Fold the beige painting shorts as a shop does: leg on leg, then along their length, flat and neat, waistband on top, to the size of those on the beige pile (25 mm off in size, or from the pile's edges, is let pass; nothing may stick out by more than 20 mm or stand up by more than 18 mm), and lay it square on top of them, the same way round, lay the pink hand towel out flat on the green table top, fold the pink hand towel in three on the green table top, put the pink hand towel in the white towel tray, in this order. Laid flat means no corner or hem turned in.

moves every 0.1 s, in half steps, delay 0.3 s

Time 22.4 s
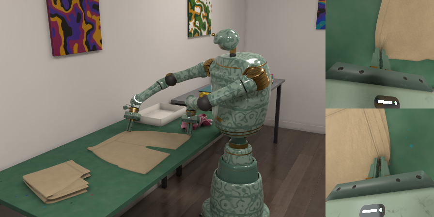C516 R432693781474586457414500551008e507613826 L533692757490598482410499545004e551623696

R501508503 L501504498
hold
hold
hold
L501506498
hold
hold
L501504498
hold
R501506503
L501506498
hold
R501508503
L501504498
hold
hold
L501506498
hold
hold
L501504498
hold
hold
R501506503 L501506498
hold
hold
R501508503 L501504498
hold
hold
L501506498
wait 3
R501506503 L501504498
hold
hold
R501508503 L501506498
hold
hold
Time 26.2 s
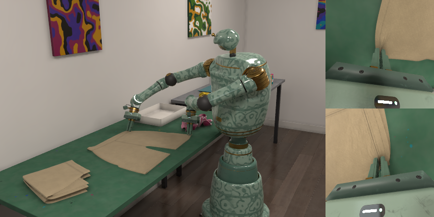C516 R432693781474586456414500551008e507613826 L533692757490598482410499545004e551623696

L501504498
hold
R501506503
L501506498
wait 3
R500504500504500500500 L499498497
R500498500506500501500 L500490496501500498500
R500494500508500502500 L500484496504500497500e490484489
R498490499508500502500 L498480495504498497500e488478488
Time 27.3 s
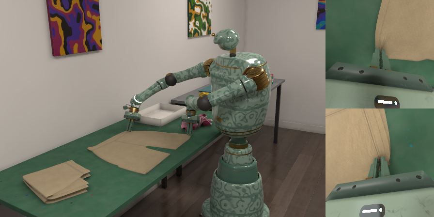C516 R432693781474586457414500551008e507613826 L533692757490598482410500545004e551623696

R499486497508500502500 L498476495504498497500
R500484496510500503500 L499472493505500498500
R500482496512502503500 L500470491506500496500
R498482495514502502500 L498468490504498495500
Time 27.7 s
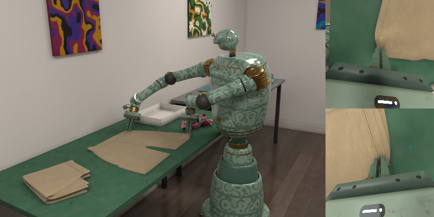C516 R431692781474589462414496551008e506611827 L533688756492598484410500544004e549620694

R498482495514500502500 L496466489506498496500
R500482496516500503500 L495464487506498496500
R498480495516500503500 L493462483506498496500e490470471
R497478492518500504500 L493460481506498496500
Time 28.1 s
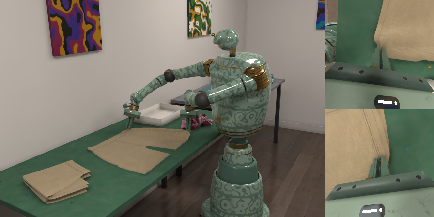C516 R431688780472591470414490551008e504607826 L532682754494599488410500544004e547617690

R499480493518502504500 L493460481506498496500
R499480493518502504500 L491460478509498495500
R500482491518500504500 L489460477509498495500
R500482491518500504500 L492462476506498496500
